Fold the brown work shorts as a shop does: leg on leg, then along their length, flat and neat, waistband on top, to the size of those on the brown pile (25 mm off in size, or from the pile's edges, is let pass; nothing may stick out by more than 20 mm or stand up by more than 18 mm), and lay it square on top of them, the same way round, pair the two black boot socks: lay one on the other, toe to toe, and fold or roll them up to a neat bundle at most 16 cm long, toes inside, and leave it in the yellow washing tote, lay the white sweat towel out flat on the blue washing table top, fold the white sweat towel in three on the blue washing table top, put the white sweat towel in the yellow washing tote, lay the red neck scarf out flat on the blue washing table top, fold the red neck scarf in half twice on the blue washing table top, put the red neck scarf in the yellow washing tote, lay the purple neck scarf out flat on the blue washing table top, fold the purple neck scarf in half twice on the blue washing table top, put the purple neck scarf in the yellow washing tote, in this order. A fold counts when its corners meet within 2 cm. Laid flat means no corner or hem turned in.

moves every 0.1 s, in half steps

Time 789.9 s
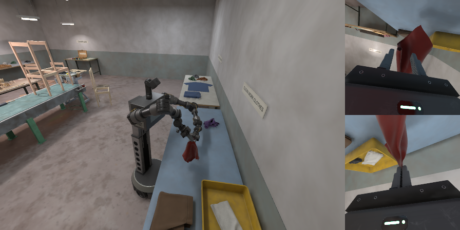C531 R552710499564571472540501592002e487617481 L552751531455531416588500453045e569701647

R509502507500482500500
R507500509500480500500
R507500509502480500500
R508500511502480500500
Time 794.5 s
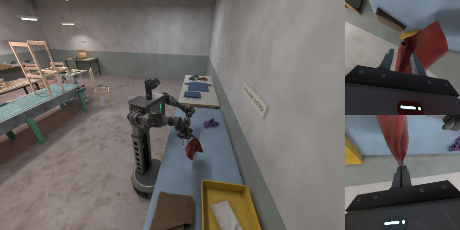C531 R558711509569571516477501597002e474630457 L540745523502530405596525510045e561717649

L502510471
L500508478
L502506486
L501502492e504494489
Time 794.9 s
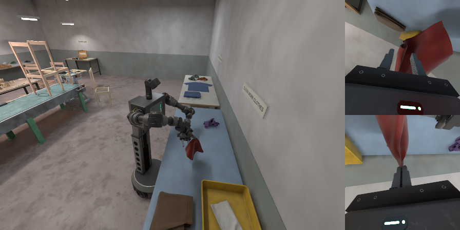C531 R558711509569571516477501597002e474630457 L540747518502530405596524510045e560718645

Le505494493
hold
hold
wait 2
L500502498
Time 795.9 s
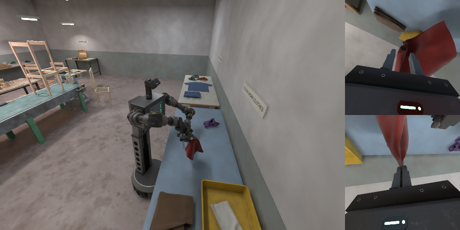C531 R558711509569571516477501597002e474630457 L540748515502530405596524510037e561718642

L500506478
L499504484
L500504490
hold
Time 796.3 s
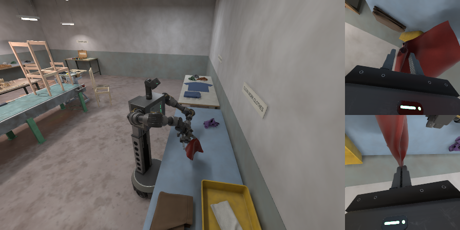C531 R558711509569571516477501597002e474630457 L540749512502530405596525510037e560719638

hold
hold
L500500500500500500487
hold
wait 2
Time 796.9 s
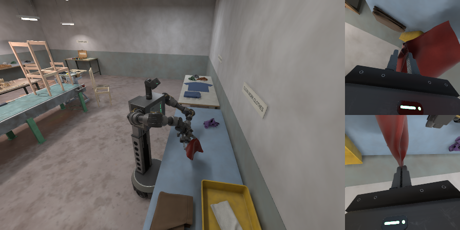C531 R558711509569571516477501597002e474630457 L540749512502530405596525510024e560719638

hold
hold
L498500500500500500490
hold
L500500500500500500497
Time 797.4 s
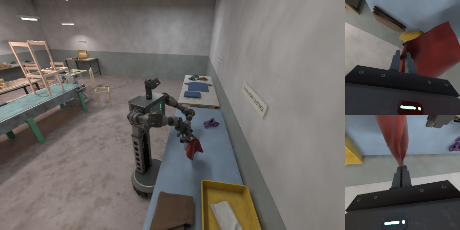C531 R558711509569571516477501597002e474630457 L540749512502530405596525510014e560720638

hold
L500498502500500500495
L500498502500500500495
hold
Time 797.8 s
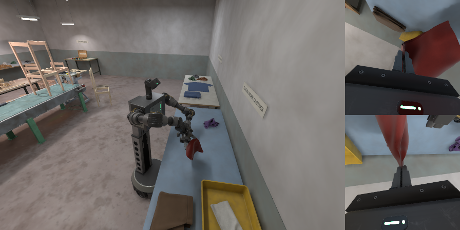C531 R558711509569571516477501597002e474630457 L540749512502530405596525510005e560719638

hold
hold
L498500498500500500490
hold
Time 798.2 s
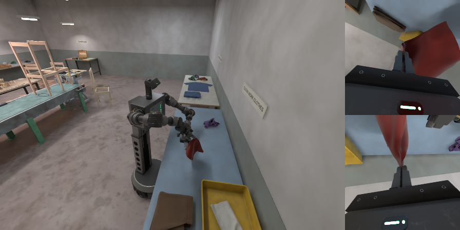C531 R558711509569571516477501597002e474630457 L540749512502530405596525510004e560719638

L500500500
hold
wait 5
R500498500502502500500 L500500500502500500500
R500498498 L500500502504500497500
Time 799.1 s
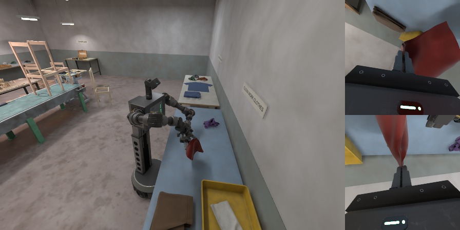C531 R558711509569571516477500597002e474630457 L540749512502530405596525510004e560719638

R498498498504506501500e501490506 L501498504504502497500
R497496496504510501500 L501498504506502497500
R497494496507514503500 L501498506509504494500
R497496494509518503500 L503498508511504494500
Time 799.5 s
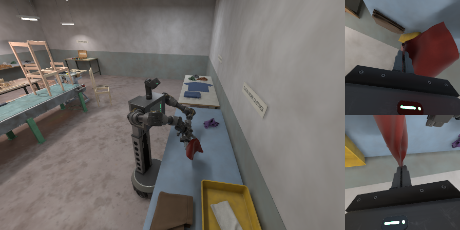C531 R558710509569571514483497599002e474628458 L540749513502534406597521510004e562717638

R496496490511522502500 L505496507513506492500
R496496488511524504500 L506496509515506492500
R494494489511526504500 L506494509515506492500
R494496491511526504500 L508494511515506492500
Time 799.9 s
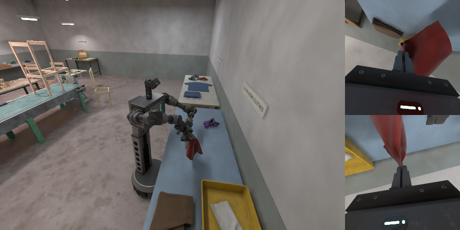C531 R557709507569572508500489599002e475627459 L542748514500543410599515508004e565710637

R494496491513526504500 L508494513515506490500
R494496491513526504500 L508494513517506489500
R492498489513526504500 L508492511517506491500e520450485
R492498489513526504500 L508492511515506492500e518450485
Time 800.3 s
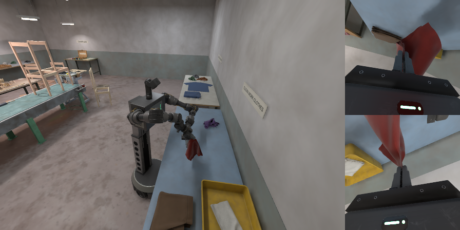C531 R556709505568573502519480596002e476625461 L544747517500552415600507505004e569702635

R492500487513526504500 L508492511515506490500e516454485
R492500487511526504500 L510492513515506490500e514456488
R492502487511526504500 L510490515517506491500e512458486
R492502485511526504500 L510488515517506491500e512456488
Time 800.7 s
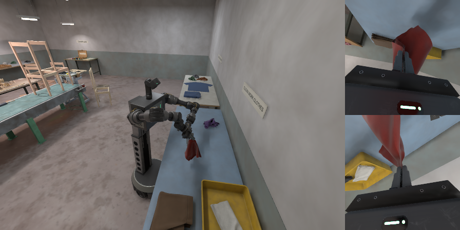C531 R554709502566575496537472589002e476623463 L546745520500561421600500501004e572693632

R490502485513526504500 L512488514517506491500e509454482
R489502483512526502500 L512488514515506492500e510454488
R490502485511526502500 L512488514515506490500
R490504485511526504500 L513488516517506489500
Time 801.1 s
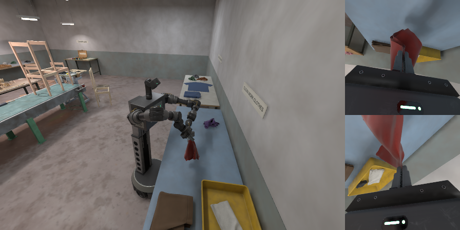C531 R552709499563577490554466577002e477622464 L548743523502569428600494496004e574684629

R490502487513526504500 L512486514517506491500
R488504488513526504500 L512486512515506492500
R488504488513526504500e504490510 L512484510515506492500
R488506490513526504500 L514484510517506489500
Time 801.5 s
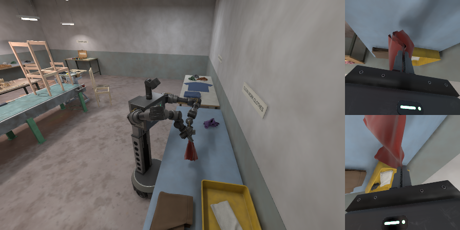C531 R550710496558580486568461562002e477621465 L551740525503576435599488491004e574675626

R489506492513526504500 L512484510517506489500
R489508492511526504500 L512482510515506490500
R491508491511526504500 L511480508515506492500
R489510494513526504500 L513480508515506492500
